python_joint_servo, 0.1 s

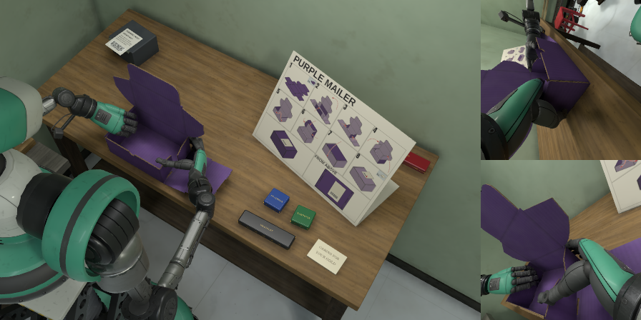R joints -9 13 -6 90 104 -35 -14, 446 -84 867, 19 97 -17, 98 -20 -2, 96, tips 28 -15 121, 22 112 121, 4 110 123, -12 109 120, -28 103 103. L joints 14 30 -29 94 66 -55 -96, 474 102 827, 54 -10 -84, 18 98 0, 4, tips 15 -39 122, 20 -58 124, 4 -59 124, -13 -59 122, -28 -58 110. Torso joints 346. Base. Camera -241 -602 2103, 50 22 -84, 41 -91 0
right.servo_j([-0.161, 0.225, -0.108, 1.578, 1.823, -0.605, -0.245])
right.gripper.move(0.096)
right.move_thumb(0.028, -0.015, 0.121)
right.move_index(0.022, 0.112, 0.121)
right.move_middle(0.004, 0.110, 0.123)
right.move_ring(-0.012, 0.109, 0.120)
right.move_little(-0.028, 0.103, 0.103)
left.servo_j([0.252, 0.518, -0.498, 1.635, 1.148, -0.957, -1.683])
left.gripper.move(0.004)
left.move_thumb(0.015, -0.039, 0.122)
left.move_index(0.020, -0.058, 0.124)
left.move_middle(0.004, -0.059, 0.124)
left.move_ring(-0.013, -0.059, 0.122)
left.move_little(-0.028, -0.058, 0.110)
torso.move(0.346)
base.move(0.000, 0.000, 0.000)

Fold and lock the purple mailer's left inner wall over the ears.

right.servo_j([-0.158, 0.209, -0.098, 1.558, 1.839, -0.623, -0.288])
right.move_thumb(0.016, -0.015, 0.121)
right.move_index(0.021, 0.109, 0.122)
right.move_middle(0.004, 0.109, 0.123)
right.move_ring(-0.012, 0.108, 0.121)
right.move_little(-0.028, 0.104, 0.103)
left.servo_j([0.242, 0.507, -0.502, 1.611, 1.154, -0.930, -1.717])
left.gripper.move(0.000)
left.move_thumb(0.018, -0.054, 0.116)
left.move_index(0.021, -0.053, 0.123)
left.move_middle(0.004, -0.055, 0.123)
left.move_ring(-0.012, -0.056, 0.121)
left.move_little(-0.028, -0.058, 0.109)
